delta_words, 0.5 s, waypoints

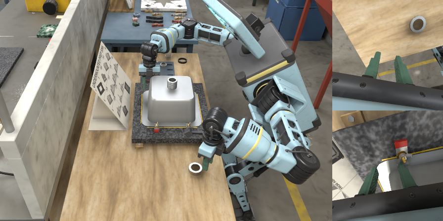R -57 996 1411, 1 98 -20, 100 0 4, 43. L 181 886 780, 0 100 0, 50 0 87, 31. Base. Camera 1076, 2 63 77, 100 -3 0

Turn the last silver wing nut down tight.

R down 1 away 38 tipaway 0 close 1 L right 0 B500500500
